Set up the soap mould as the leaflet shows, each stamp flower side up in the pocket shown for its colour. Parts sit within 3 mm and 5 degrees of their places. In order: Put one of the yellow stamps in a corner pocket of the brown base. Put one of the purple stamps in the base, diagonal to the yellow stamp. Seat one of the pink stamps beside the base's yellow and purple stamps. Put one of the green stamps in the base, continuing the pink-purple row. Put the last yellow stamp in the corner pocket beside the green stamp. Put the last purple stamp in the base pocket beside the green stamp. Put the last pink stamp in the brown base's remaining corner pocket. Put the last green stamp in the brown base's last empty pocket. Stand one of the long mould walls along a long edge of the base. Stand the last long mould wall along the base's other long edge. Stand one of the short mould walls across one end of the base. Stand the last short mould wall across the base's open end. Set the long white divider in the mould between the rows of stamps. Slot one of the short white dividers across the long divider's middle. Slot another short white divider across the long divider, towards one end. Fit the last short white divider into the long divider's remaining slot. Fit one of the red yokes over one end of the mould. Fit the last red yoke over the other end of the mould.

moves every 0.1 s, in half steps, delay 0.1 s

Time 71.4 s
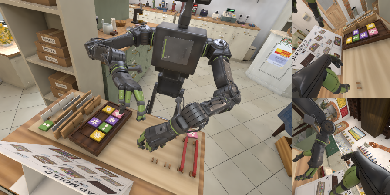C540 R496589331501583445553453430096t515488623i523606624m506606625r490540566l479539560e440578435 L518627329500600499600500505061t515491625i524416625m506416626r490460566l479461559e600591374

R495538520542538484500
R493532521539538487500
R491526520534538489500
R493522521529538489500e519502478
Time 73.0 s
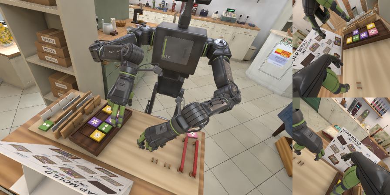C540 R489602345500600500470500405096t515488623i523606624m506606625r490540566l479539560e448576425 L518627329500600500600500505061t515491625i524416625m506416626r490460566l479461559e600591374

hold
hold
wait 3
R503496503
hold
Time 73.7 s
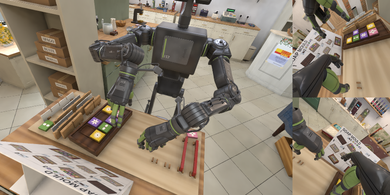C540 R489602345500600500469500405096t515488623i523606624m506606625r490540566l479539560e449576425 L518627329500600500600500505061t515491625i524416625m506416626r490460566l479461559e600591374

hold
hold
L503482503
R505498503500498500500 L507464503500498500500
R515498505500492500500 L522438504500494500500
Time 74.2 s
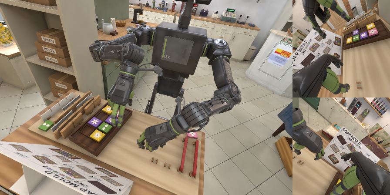C540 R489602346500600500470500405096t515488623i523606624m506606625r490540566l479539560e449576425 L518624329500600499600500505061t515491625i524416625m506416626r490460566l479461559e601590373

R531498510500486500500t500505501i500492501m500494500 L542422504500494500500
R556506517499474502500t500512501i500485501m500488500 L566418506500492500500
R579516521499462502500t500512501i501486501m500488500 L583428507500492500500
R591524522500456500500t500511500i501496500m500489500 L596442507500492500500
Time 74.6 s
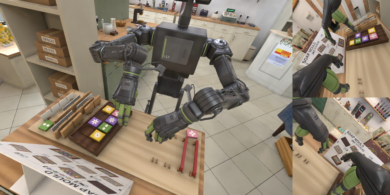C540 R498603348500600500484500401084t515496624i523594626m506598625r490540566l479539560e450578424 L529609329500600499599500511061t515491625i524416625m506416626r490460566l479461559e612585372

R595528524501454498500t500505500i500497500m500495500 L600454508502492501500
R595530524500452500500t500503500i500499500m500499500 L589470508503494499500e570492510
R592532525500452500500t500510501i499493500m500496500r500500498l500501498 L572482507501496498500e555492510
R592532525499452497500t500504500i500499500m500498500r500500499l500501499 L544494505
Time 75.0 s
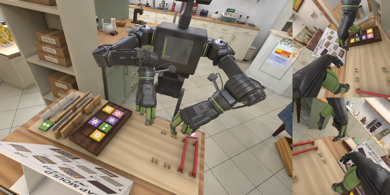C540 R518610353499600500519500402071t515504624i524590626m506591625r490540566l479539560e455583421 L548601331500600500599500516061t515491625i524416625m506416626r490460566l479461559e628584374

R590534524499452497500t500499500m500499500r500500501 L522500504
R588538525500452500500r500500501
R588536525500452500500
R588538525500454500500
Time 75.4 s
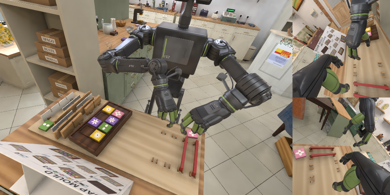C540 R538617358500600500552500415069t515505625i524589626m506589625r490540566l478540559e463588417 L553601331500600500599500516061t515491625i524416625m506416626r490460566l479461559e630584375

R588540525498454499500 L498498504500498500500
R586542524499452497500
R584544523501452498500 L498498504500500500500
R582548522500454500500
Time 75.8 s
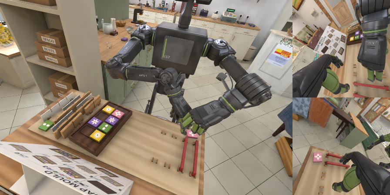C540 R557627363500600500579500439069t515505625i524589626m506589625r490540566l478540559e474593413 L553601331500600500598500517061t515491625i524416625m506416626r490460566l479461559e630584375

R582552522500454500500
R578556523498452499500
R570560521498454499500e560510488
R552558517498460499500e546492486 L498496504
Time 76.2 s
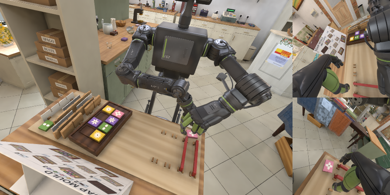C540 R574639367500600500595500470069t515505625i524589626m506589625r490540566l478540559e488597410 L553601331500600500599500517061t515491625i524416625m506416626r490460566l479461559e630584375

R533550511498468499500e536488488
R513534506501480498500e522496495
R503518503501490498500
hold
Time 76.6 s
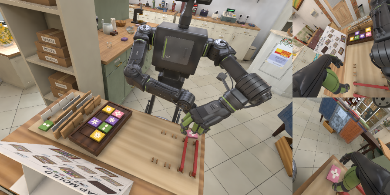C540 R581649369500600500599500490069t515505625i524589626m506589625r490540566l478540559e493596409 L553601331500600500599500517061t515491625i524416625m506416626r490460566l479461559e630584375

hold
hold
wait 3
R497498503 L497498503
hold
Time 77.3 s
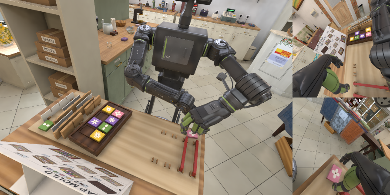C540 R581649369501600500600499490069t515505625i524589626m506589625r490540566l478540559e493596409 L553601331500600500599500517061t515491625i524416625m506416626r490460566l479461559e630584375

hold
R498498504
hold
R498500504
R498518504
R498536504499498502500
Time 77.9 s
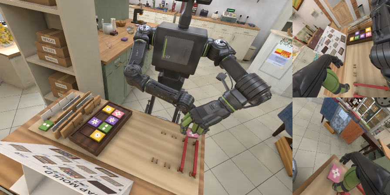C540 R580650369501600500600499490069t515505625i524589626m506589625r490540566l478540559e493597409 L553601331500600500599500517061t515491625i524416625m506416626r490460566l479461559e630584375

R500534504
R499522502
R499510502
hold
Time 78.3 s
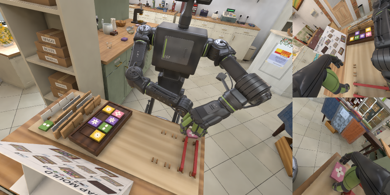C540 R580657369500600500600500491069t515505625i524589626m506589625r490540566l478540559e494600410 L553601331500600500599500517061t515491625i524416625m506416626r490460566l479461559e630584375

hold
Rt500504500i500496500m500495500
hold
Rt500504500i500496500m500495500
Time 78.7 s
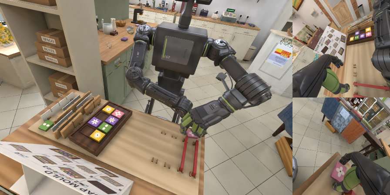C540 R580657369500600500600500491064t515507625i524586626m506586625r490540566l478540559e494600411 L553601331500600500599500517061t515491625i524416625m506416626r490460566l479461559e630584375

Rt500504500i500496500m500495500
Rt500504500i500496500m500495500
Rt500504500i500496500m500495500
Rt500504500i500495500m500495500
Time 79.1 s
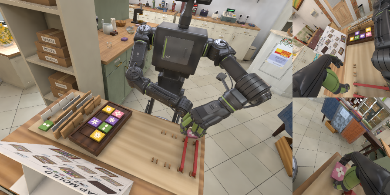C540 R580657369500600500600500491055t515511625i524581626m506581625r490540566l478540559e494600411 L553601331500600500599500517061t515491625i524416625m506416626r490460566l479461559e630584375

Rt500499500i500495500m501500500
Ri500500499m500499500
Rt500505499i500499499m500498499
Rt500511499i500498500m500495499r500500497l501500498
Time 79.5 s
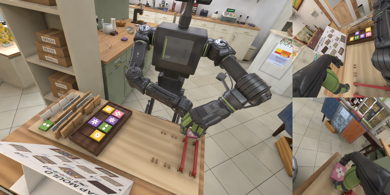C540 R580657369500600500600500491054t515510624i524580625m506579625r490540566l478540559e494600411 L553601331500600500599500517061t515491625i524416625m506416626r490460566l479461559e630584375

Rt500513499i500495500m500494499
R498496504i499494500r500500497l501500497
R497484503t501512499i499493499m500492498r500500497
R491468500500502500500l500500498
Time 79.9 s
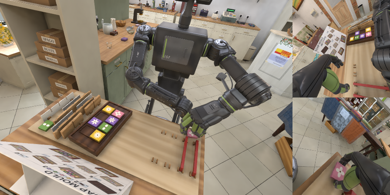C540 R580656369500600500600500491051t515512624i524579625m506579625r490540562l479540556e494599410 L553601331500600500599500517061t515491625i524416625m506416626r490460566l479461559e630584375

R468450498500506500500m500493499r500500497l500500498
R441440499498506499500r500500497l500500498
R417448499500506500500e423472509
R406458499501508498500r500501497l500501498
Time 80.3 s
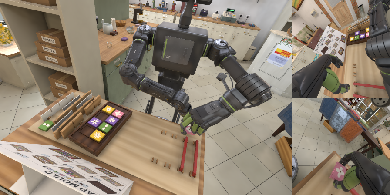C540 R569645368500600499599500487051t515512624i523579625m507579625r490540559l479540554e482594411 L553601331500600500599500517061t515491625i524416625m506416626r490460566l479461559e630584375

R401470496501508498500
R398476497500508500500
R396482496502508501500r500501499l500501498
R396484496502506501500
